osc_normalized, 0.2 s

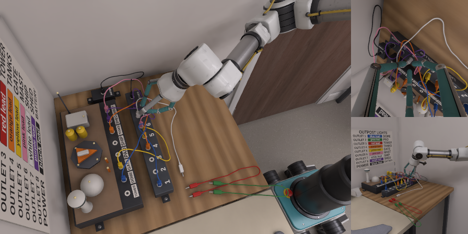R 675 -408 90, 48 -23 -85, 0 96 -26, 19, tips 0 -17 200, 13 7 199, -13 8 200. Base. Camera 756 39 802, -20 -47 -86, -95 32 5

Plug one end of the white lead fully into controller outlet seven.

[-0.084, 0.078, 0.195, 0.055, 0.040, -0.077, 0.77, 0.000, 0.006, -0.004, 0.000, 0.000, 0.000, 0.000, 0.000, 0.000, 0.002, 0.000, 0.001]
